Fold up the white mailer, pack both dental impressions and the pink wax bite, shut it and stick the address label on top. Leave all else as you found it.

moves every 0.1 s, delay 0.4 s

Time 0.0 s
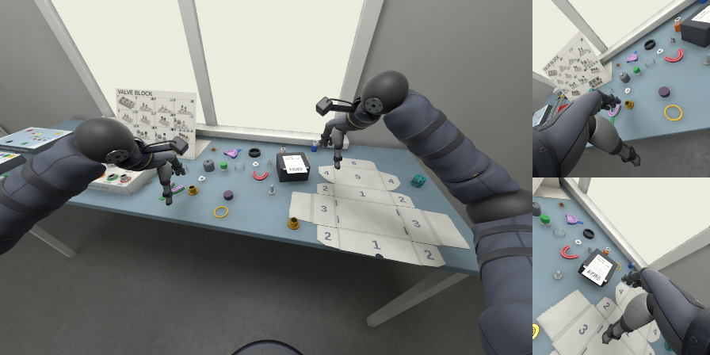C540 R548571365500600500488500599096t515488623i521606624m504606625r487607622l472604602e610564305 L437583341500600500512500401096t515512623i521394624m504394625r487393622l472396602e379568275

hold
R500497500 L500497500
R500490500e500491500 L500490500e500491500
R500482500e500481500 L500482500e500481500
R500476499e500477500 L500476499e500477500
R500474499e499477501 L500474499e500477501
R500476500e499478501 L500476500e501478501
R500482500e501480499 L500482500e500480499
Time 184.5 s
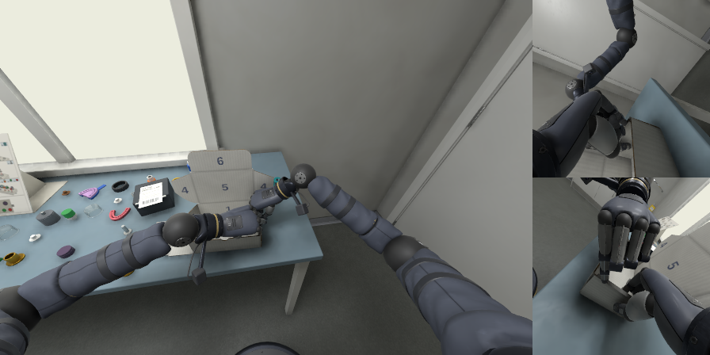C540 R494625345485599501401486491000t514538625i517557625m507546560r490543556l478542551e584603305 L494615330532581550408539497000t521456580i517449625m506456574r490459566l478461560e387596271

R499519502t505534484i503475487m500499502 L499516505i501507498
hold
Li501506498
L498517504
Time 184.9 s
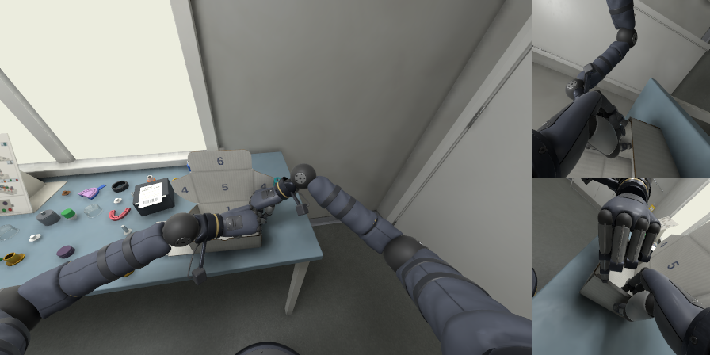C540 R494625345485599502402486491000t514539625i520557625m507546561r490543556l478542551e585603305 L494615330532580550408539497000t521456580i517451625m506456574r490459566l478461560e387596271

hold
hold
R499517502t502518494i502487495 L499513504498500501500
R499514502t501500500i500499500m500500501 L499509503
R499512502497500498500t500499500i500501500 L499505503499499501500i501507498
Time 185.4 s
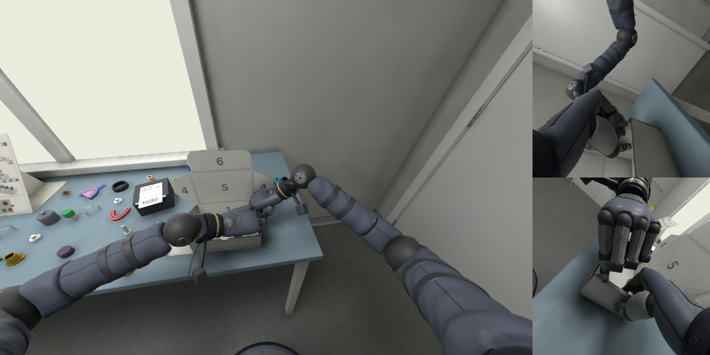C539 R494625345485599501402485491000t514539625i517557624m507546561r490543556l478542551e584603305 L495615330532580550408539497000t521456580i517451625m506456574r490459566l478461560e387596271

R500509502t500498500i499503500 L498500503
R500507502t500498500i499504500m500500501 L488490504495500503500
R501504502499500499500t500490499i499509500m500500503r500499502l500499501 L476479505489500507500
R501502502t501480498i499517500m500499506r500497503l501497503 L465477506486499509500i500499500
R500500501499500499500t501480499i499518501m500497513r500498506l500499504 L460483506485497509500i499495502
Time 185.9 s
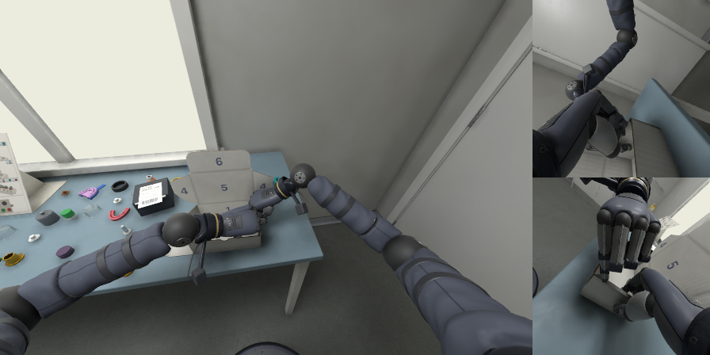C540 R494624344486599500401486490001t514536625i517558625m507546560r490543556l478542551e584603304 L495615329532580550408539497000t521456580i517452624m506456574r490459566l478461560e387596270

R500499500499500498500t501488500i500511501m499498514r500499504l500499503 L460489505485494506500i499496502
R499499500500500497500i500504500m499499510l500501504 L464493503487492504500i499497501
R499501500500500497500m499501510r500501504l501499504 L470496502489488502500e487486488
R499501500499500497500m500502510l501499504 L474499501491485500500e488488486
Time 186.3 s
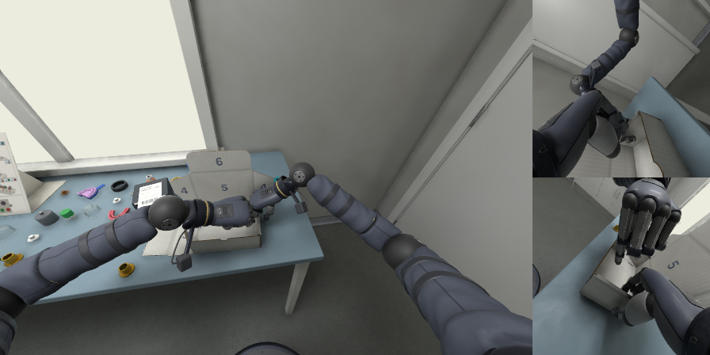C540 R494624343487599500401487490015t514527625i516568625m507546562r490541557l478540552e584602304 L486608329525588540405530492000t521456580i518457622m506456574r490459566l478461560e383586272

R499500500499500497500r500500502 L477500501492483498500
R499498500500500496500r500500502 L477500501492482498500
R499489500500500496500r500499501 L477500501492482498500
R498478499500500496500m500501501 L477500500492483498500i500501500
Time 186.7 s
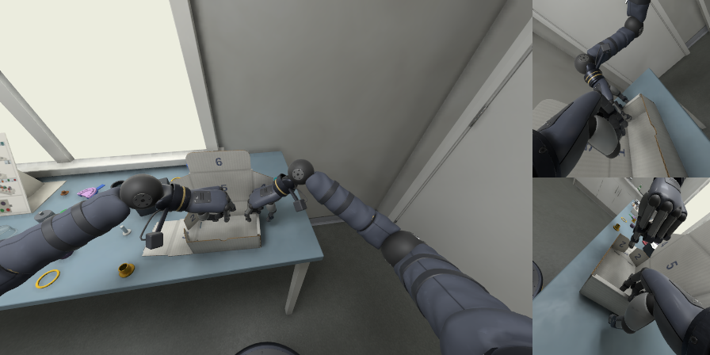C540 R495623343491600500401491491031t515514625i515579625m506543574r490541563l478539558e583601306 L469605330515596523406521472000t521456580i517453624m506456574r490459566l478461560e376577266

R491472497502500496500m500499496 L477500500493483498500
R481477494503500496500m500499494 L477500499493483498500i500500501
R470489491504500497500m500499494 L477500500492483498500
R464504489505500498500 L477500500492482498500
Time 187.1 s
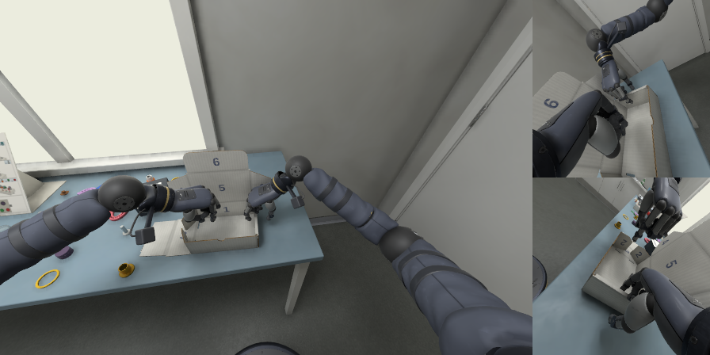C540 R495620343496600499401496491032t515514625i515579625m506545582r490541566l479539559e582599307 L460604329513598516416520449000t521456580i517452624m506456574r490459566l478461560e373575261

R472525492504500499500 L478501500493482497500
R486540496 L479502500494483496500
R495544498e501516490 L480504501496483495500
R498541499 L480505501497483495500
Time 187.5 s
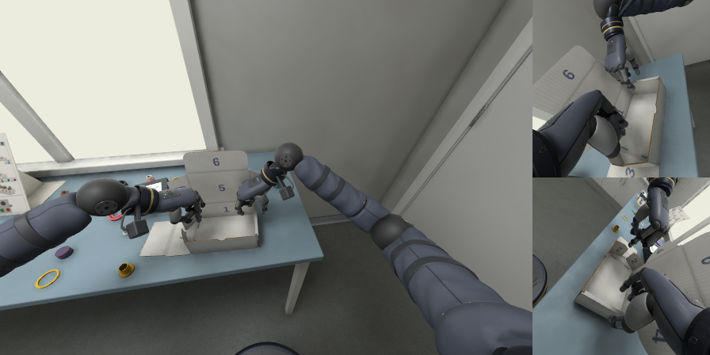C540 R488611341501600503400501491032t515514625i515579625m506544576r490540566l479539559e575594313 L450604329514599508432516428000t521456580i517453624m506456574r490459566l478461560e369572254

R499534500 L480506501497482494500
R500525500 L481506501498482493500
R501514500 L481506501498483492500
R502514500500500498500 L481507501498483493500
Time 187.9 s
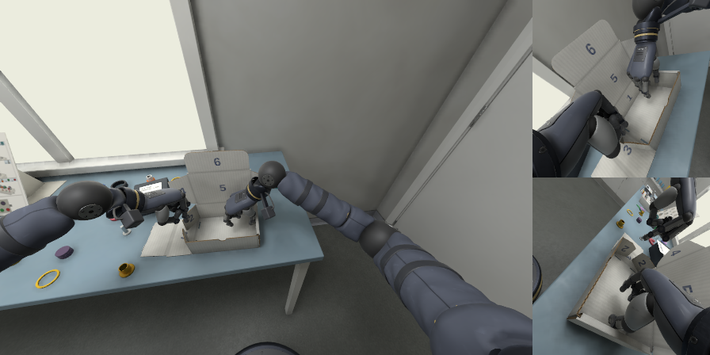C540 R479627339502600507400503491032t515515625i515579625m506544575r490540566l479539559e571600309 L440605329519598504457512411000t521456580i517453624m506456574r490459566l478461560e366568245

Ri500503501 L481508503498482493500
L482507503498483493500
Rt501501500i500504502 L488504502498490495500
Ri500505502
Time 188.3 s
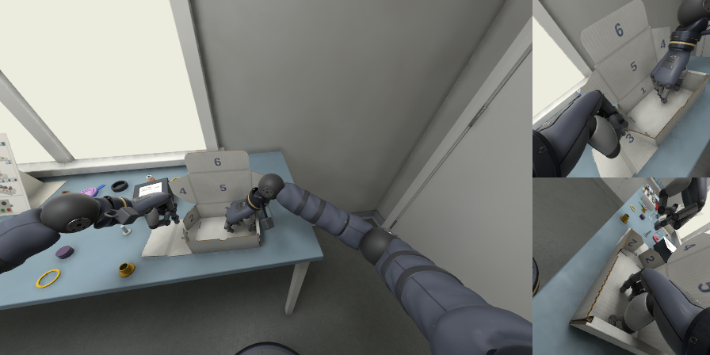C540 R479632340500600508400501491031t514515624i515577624m506544575r490540566l479539559e571602309 L433607330527596507479512403000t521456580i517453624m506456574r490459566l478461560e365566240

R503514501t501502500i500506502
Ri500507501
Rt501502500i500507501
Ri500507501
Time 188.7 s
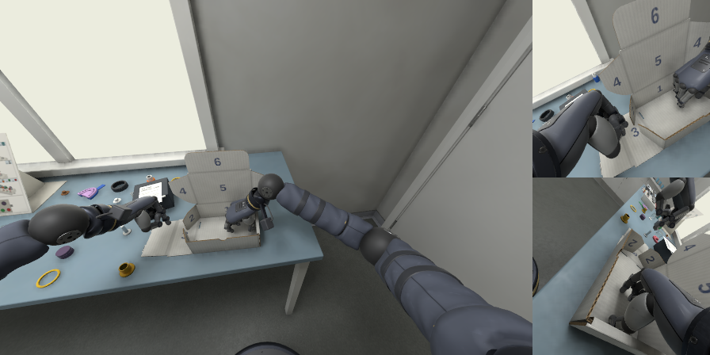C540 R478632339500600508400501491031t514514624i515576625m506544574r490540566l479539559e571602309 L427609330534593511502511401000t521456580i517453624m506456574r490459566l478461560e364564235

Ri500508501 L499502503
hold
Rt502501500i500509501
Ri500509500
hold
